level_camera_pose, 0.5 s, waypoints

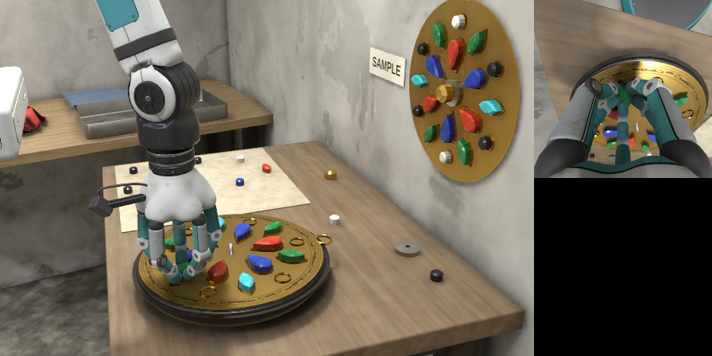R -131 407 673, 0 100 0, 44 0 90, 22, tips 0 -18 147, 19 -6 147, 13 16 146, -11 15 146, -12 -4 146. Base. Camera 470, -1 38 93, 100 3 0
R467602418500600500544500590022t500500500i500500500m500500500r500500500l500500500 B500500500

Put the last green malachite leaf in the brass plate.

R467603418501600499544501590022t500499500i501500500m500501500r499500500l499500500
